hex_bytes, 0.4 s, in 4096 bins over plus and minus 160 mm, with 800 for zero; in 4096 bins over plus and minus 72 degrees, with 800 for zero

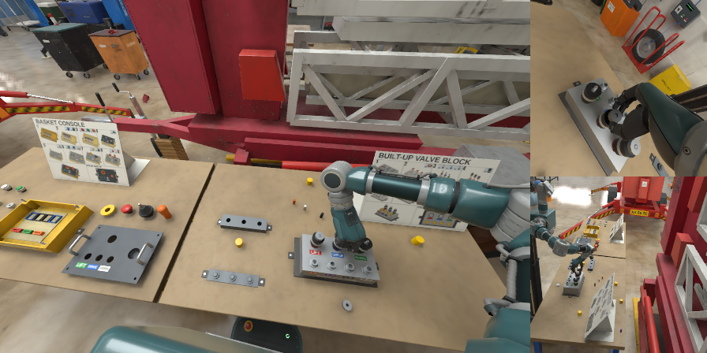R 248 551 219, 2 100 0, 36 -1 -93, 23, tips 15 27 124, 24 65 125, 7 65 125, -10 40 66, -21 39 60. Base. Camera 701, 0 76 65, 100 0 0

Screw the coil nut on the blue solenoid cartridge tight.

8078057FF8068027D8ED180E8547E97F77E27F88067F07F98007FF7F47FD7FF7F2800800800
